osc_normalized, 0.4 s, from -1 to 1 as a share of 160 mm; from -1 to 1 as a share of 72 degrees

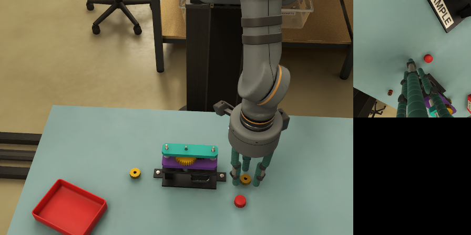R 609 50 27, -1 0 -100, 100 1 -1, 36. Base. Camera 1155 -46 857, -65 -7 -76, -8 100 -2

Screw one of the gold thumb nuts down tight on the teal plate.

[-0.001, 0.001, -0.061, 0.000, 0.000, 0.000, 0.44, 0.000, 0.000, 0.000]
